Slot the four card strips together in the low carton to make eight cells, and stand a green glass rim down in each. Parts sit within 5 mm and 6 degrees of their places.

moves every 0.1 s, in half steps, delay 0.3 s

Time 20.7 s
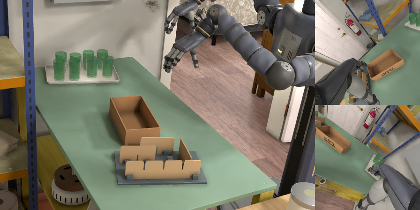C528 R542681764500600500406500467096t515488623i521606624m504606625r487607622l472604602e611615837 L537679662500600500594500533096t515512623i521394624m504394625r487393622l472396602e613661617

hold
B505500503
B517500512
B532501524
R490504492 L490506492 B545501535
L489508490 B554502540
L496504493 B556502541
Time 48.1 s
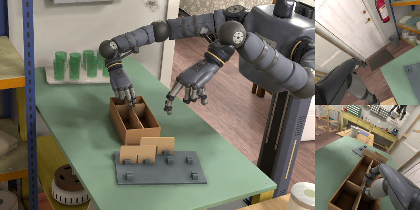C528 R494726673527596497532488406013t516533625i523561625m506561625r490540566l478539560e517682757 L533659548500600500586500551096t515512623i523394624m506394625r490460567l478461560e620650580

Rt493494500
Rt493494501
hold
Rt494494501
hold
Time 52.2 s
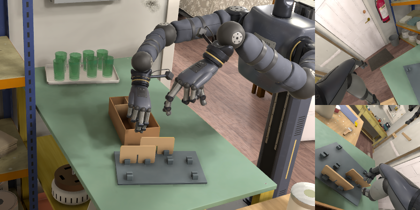C528 R503717610484598489518492402018t515530625i523563625m506563625r490540566l478539560e523670715 L532659548500600500586500551096t515512623i523394624m506394625r490460567l478461560e620650580

R498512500
hold
hold
hold
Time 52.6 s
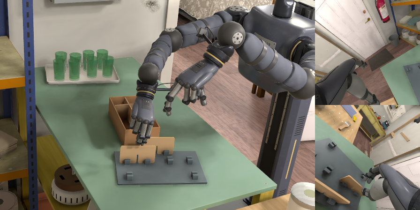C528 R504722601477597488516492402018t515530625i523563625m506563625r490540566l478539560e528673707 L532659548500600500586500551096t515512623i523394624m506394625r490460567l478461560e620650580

hold
hold
hold
R500510500
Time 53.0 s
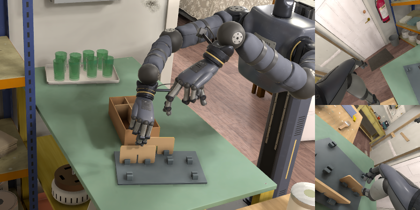C528 R504723601477597488516492402018t515530625i523563625m506563625r490540566l478539560e528673707 L532659547500600500586500551096t515512623i523394624m506394625r490460567l478461560e620650580

R500524500
R502534501
R500536502t500505500i500497500m500496500
R500528500i500496500m500495500
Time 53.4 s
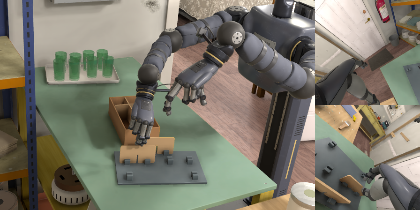C528 R504724601477597488516492402018t515530625i523563625m506563625r490540566l478539560e528674707 L532659548500600500586500551096t515512623i523394624m506394625r490460567l478461560e620650580

R500512500t500505500m500495500
R500502500t500505500i500496500m500495500
Rt500505500i500496500m500495500
Rt500505500i500496500m500495500
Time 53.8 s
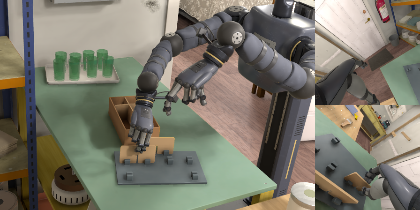C528 R504731601477597488516492402010t515534625i523560625m506559625r490540566l478539560e529677707 L532659548500600500586500551096t515512623i523394624m506394625r490460567l478461560e620650580

R500496500t500505500i500496500m500495500
R500480500t500500499i500496500m500500499
R500458500t500500499i500495500e492474502
R500430502t500508497i500499499m499496498e487456507
